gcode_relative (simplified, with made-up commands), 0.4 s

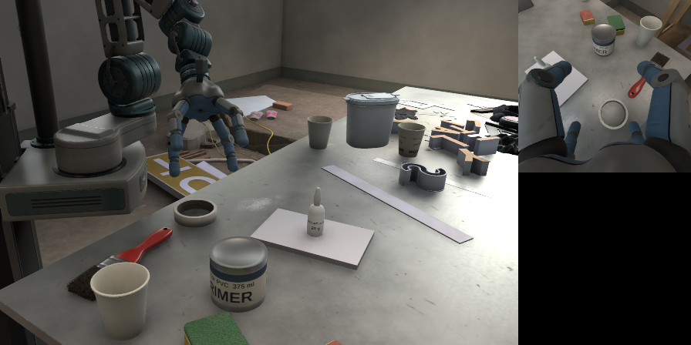R 307 -190 135, 7 -71 -71, -74 44 -51, 146, tips 0 -83 157, 82 0 158, 0 82 158, -82 0 158. Camera 248 -1027 450, 18 91 -39, 98 -18 2

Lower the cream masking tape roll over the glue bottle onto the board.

G91 G1 X-18.6 Y10.9 Z-5.8 A0.3 B0.0 C-1.7 S146.3
